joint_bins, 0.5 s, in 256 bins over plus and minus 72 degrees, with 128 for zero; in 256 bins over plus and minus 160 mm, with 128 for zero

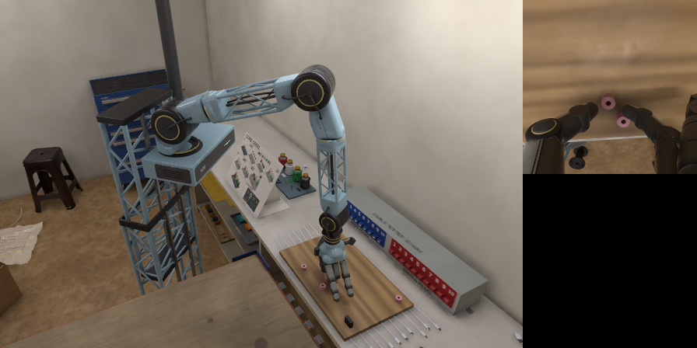R joints -3 67 -3 106 20 8 34, 634 6 63, -1 0 -100, 62 -79 -1, 34, tips 0 -29 176, 30 119 162, 0 27 178, -30 125 157. Torso joints 797. Base. Camera 759 -1016 1156, -30 79 -53, 94 34 -2

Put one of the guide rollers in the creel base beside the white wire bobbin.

128 130 128 127 128 127 128 56 128 128 128 128 128 128 128 128 128 128 128 128 128 128 128 128
